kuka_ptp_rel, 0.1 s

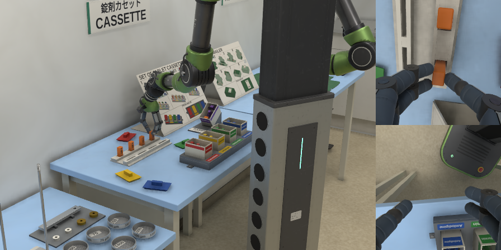R joints -26 -41 123 -40 -81 -88, 222 -229 153, 0 1 -100, -49 87 1, 68, tips 0 -43 145, 12 42 147, -12 42 147. L joints -1 5 72 -23 -48 -139, 519 242 58, -8 -4 -100, 87 48 -9, 13, tips 0 16 146, 12 -15 147, -12 -14 147. Torso joints 829. Base. Camera -1414 1069 860, 83 -43 -35, -46 -89 0

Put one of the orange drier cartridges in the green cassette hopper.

R: GRIP(68.1)
L: PTP_REL {A1 -0.29, A2 -0.71, A3 2.40, A4 0.36, A5 -1.67, A6 -0.48}
L: GRIP(0.0)
L: SET_thumb({thumb_x 0.0, thumb_y -2.8, thumb_z -1.9})
L: SET_index({index_x 0.0, index_y -1.0, index_z -1.0})
L: SET_middle({middle_x 0.0, middle_y 0.9, middle_z -1.0})
